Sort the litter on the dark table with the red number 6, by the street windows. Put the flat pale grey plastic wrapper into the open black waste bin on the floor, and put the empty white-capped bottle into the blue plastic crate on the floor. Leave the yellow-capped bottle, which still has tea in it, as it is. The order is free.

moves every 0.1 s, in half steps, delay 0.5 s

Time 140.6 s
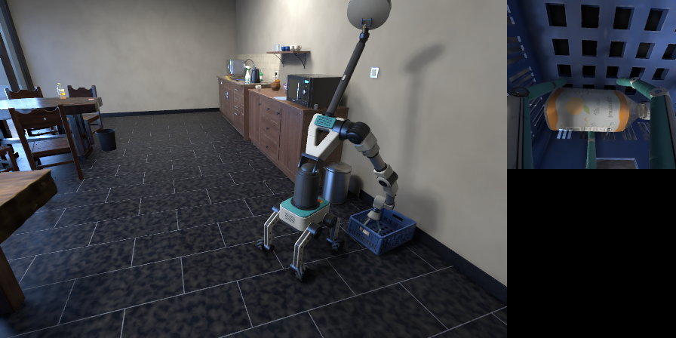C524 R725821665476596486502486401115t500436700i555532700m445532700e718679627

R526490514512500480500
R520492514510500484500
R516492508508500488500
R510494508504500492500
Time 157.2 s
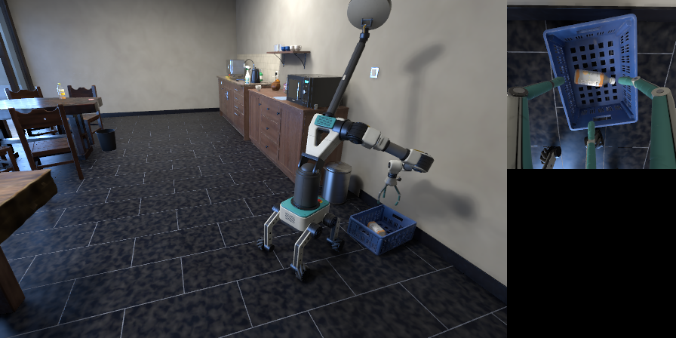C524 R754751675500600500481500402122t500433699i558533699m442534699e742638594

hold
R498498500
hold
hold
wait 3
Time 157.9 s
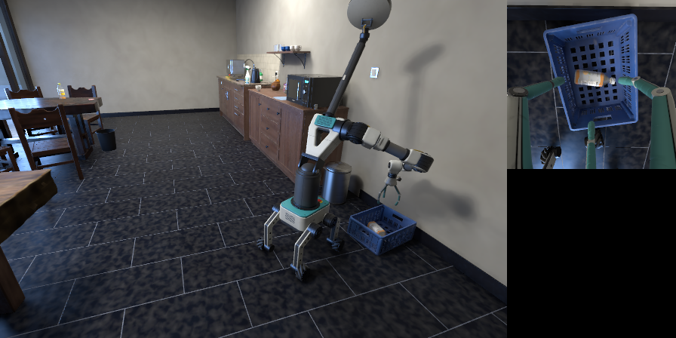C524 R755751675500600500481500402122t500433699i558533699m442534699e742639595

hold
hold
hold
hold
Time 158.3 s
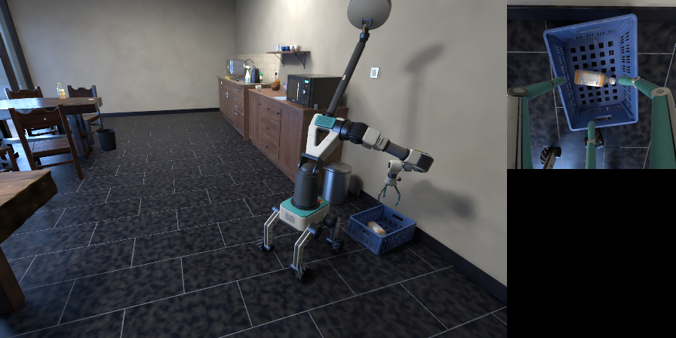C524 R754751675500600500481500402122t500433699i558533699m442534699e742639595

hold
hold
hold
hold
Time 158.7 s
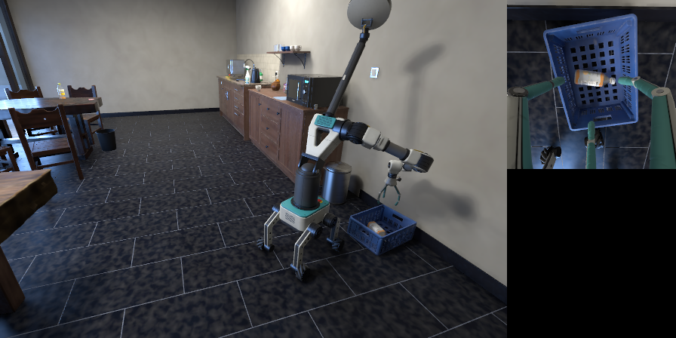C524 R754751675500600500481500402122t500433699i558533699m442534699e742639595

done
